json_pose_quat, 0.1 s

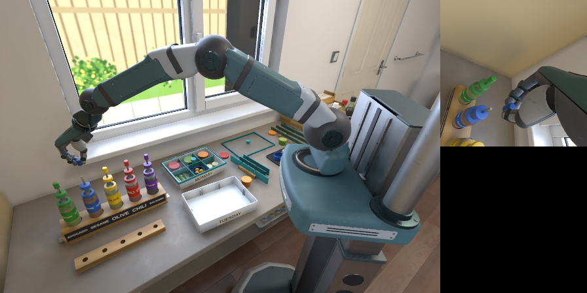R 804 10 1082, 1 -12 -99, 99 16 -1, 8, tips 15 36 124, 21 58 125, 4 59 124. Base. Camera 281 555 1518, 9 -84 -53, -99 -11 2
{"arm": {"position": [0.804, 0.010, 1.082], "rotation": [0.043, 0.648, 0.759, -0.040], "gripper": 0.008, "thumb": [0.015, 0.036, 0.124], "index": [0.021, 0.058, 0.125], "middle": [0.004, 0.059, 0.124]}, "base": [0.000, 0.000, 0.000]}

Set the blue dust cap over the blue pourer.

{"arm": {"position": [0.808, 0.019, 1.070], "rotation": [0.046, 0.645, 0.762, -0.035], "gripper": 0.000, "thumb": [0.016, 0.043, 0.122], "index": [0.020, 0.052, 0.123], "middle": [0.004, 0.057, 0.124]}}
